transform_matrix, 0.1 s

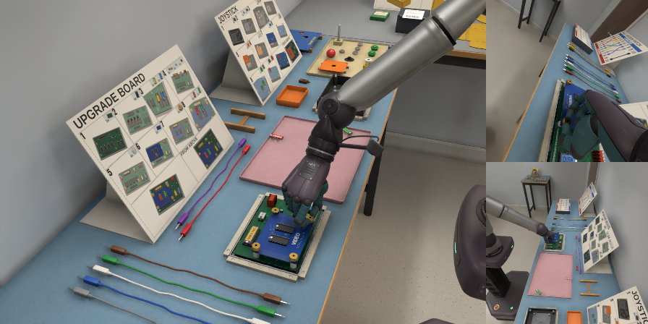R 447 145 31, 0 0 -100, 26 97 0, 3, tips 18 33 106, 18 59 108, 7 45 63, -10 43 56, -22 41 51. Base. Camera 275 860 693, 33 -75 -57, -92 -39 -3
matrix: -0.967 0.256 -0.001 0.447 0.256 0.967 0.001 0.145 0.002 0.001 -1.000 0.031; gripper: 0.003; thumb: 0.018 0.033 0.106; index: 0.018 0.059 0.108; middle: 0.007 0.045 0.063; ring: -0.010 0.043 0.056; little: -0.022 0.041 0.051
base: 0.000 0.000 0.000

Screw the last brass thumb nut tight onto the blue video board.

matrix: -0.967 0.255 -0.003 0.446 0.255 0.967 0.000 0.141 0.003 0.000 -1.000 0.030; gripper: 0.001; thumb: 0.017 0.036 0.104; index: 0.019 0.054 0.105; little: -0.021 0.041 0.051
base: 0.000 0.000 0.001
